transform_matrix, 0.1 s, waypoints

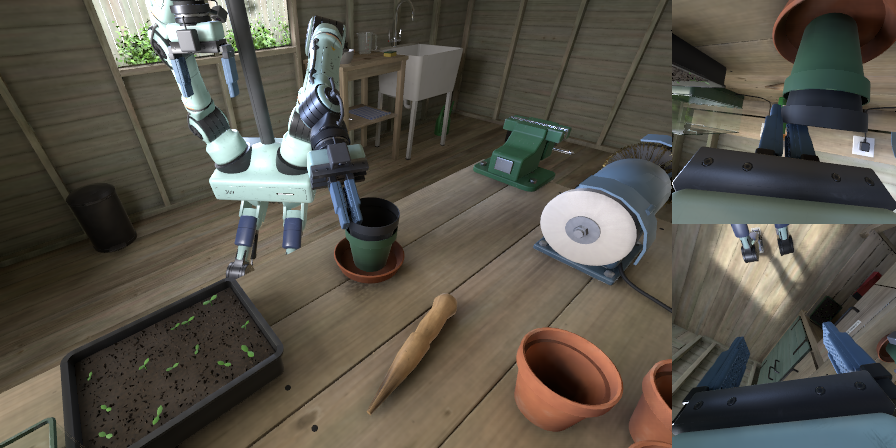R 292 58 253, 0 0 -100, 0 100 0, 94. L 548 380 115, 77 31 -56, -36 93 2, 10. Camera 979 424 411, -81 -13 -58, -13 99 -4
right matrix: -1.000 -0.001 0.000 0.292 -0.001 1.000 0.000 0.058 0.000 0.000 -1.000 0.253; gripper: 0.094
left matrix: -0.527 -0.361 0.769 0.548 -0.185 0.932 0.311 0.380 -0.829 0.022 -0.558 0.115; gripper: 0.010

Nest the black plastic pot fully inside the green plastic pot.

left matrix: -0.504 -0.483 0.716 0.552 -0.258 0.875 0.409 0.384 -0.824 0.021 -0.566 0.119; gripper: 0.008
